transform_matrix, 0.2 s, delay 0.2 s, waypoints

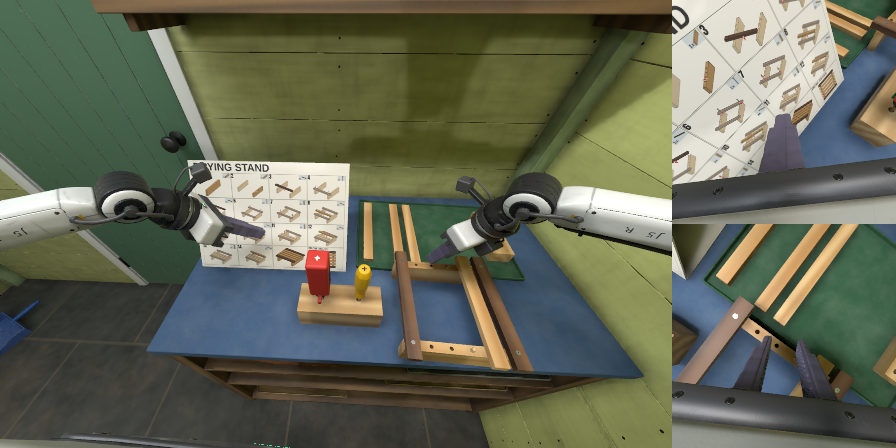R 518 -224 901, 29 15 -95, 47 -88 0, 37. L 510 232 952, 48 -41 -77, -65 -76 0, 0. Base. Head 5 45. Camera 151 7 1358, 70 6 -71, 9 -100 0
right matrix: 0.837 0.468 0.286 0.518 0.443 -0.884 0.151 -0.224 0.323 0.000 -0.946 0.901; gripper: 0.037
left matrix: 0.583 -0.654 0.482 0.510 -0.507 -0.756 -0.413 0.232 0.634 -0.004 -0.773 0.952; gripper: 0.000
base: 0.000 0.000 0.000
head: 0.088 0.784

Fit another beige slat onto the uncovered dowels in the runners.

right matrix: 0.898 0.216 0.382 0.618 0.200 -0.976 0.084 -0.206 0.391 0.001 -0.920 0.888
left matrix: 0.583 -0.654 0.481 0.510 -0.507 -0.756 -0.414 0.232 0.635 -0.003 -0.773 0.952
head: 0.092 0.775
